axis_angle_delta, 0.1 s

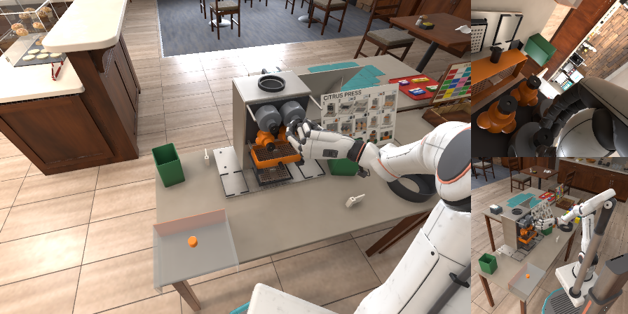R 665 179 322, 82 57 -2, -57 80 -19, 24, tips 20 43 176, 34 89 178, 9 87 177, -14 59 80, -31 59 73. Base. Camera 16 183 827, 63 23 -74, 34 -94 0

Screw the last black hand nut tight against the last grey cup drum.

position: 0.0 0.1 -0.3; rotation: 0.85 0.53 0.02 25.8; gripper: 0.9; thumb: 0.5 3.0 -1.0; index: -0.2 -1.5 -0.5; middle: -0.1 -1.2 -0.5; ring: 0.0 0.1 0.0; little: 0.1 0.0 0.0
base: 0.0 0.0 0.0
